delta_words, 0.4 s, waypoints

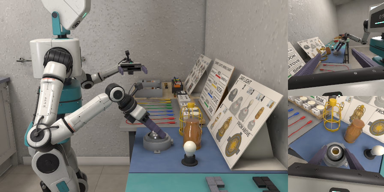R 47 410 1038, 62 72 31, 45 0 -89, 74. L -61 235 1525, 20 7 -98, -98 -1 -20, 128. Camera 475, 0 24 97, 100 2 0

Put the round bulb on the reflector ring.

R up 9 L right 0
